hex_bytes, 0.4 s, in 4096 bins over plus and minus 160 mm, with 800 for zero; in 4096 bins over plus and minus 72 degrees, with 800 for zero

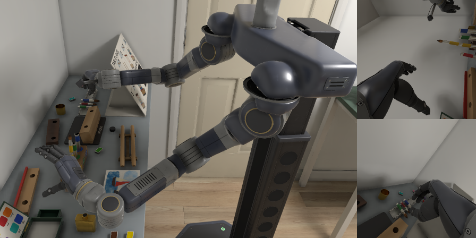R -343 630 1163, -31 88 35, -47 -46 75, 18, tips 15 30 124, 24 63 125, 6 63 126, -10 40 66, -21 40 59. L -328 609 630, -92 35 17, 14 72 -68, 96, tips 15 12 123, 21 -106 124, 4 -106 125, -13 -107 122, -28 -104 102. Base. Camera 788, 4 54 84, 100 -7 0

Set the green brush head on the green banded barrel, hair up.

76196BBCD8CB7C8A6CD1A800800800800800800800800800800800800800800800800800800800800800000800800800800800800800800800800800800800800800800800800
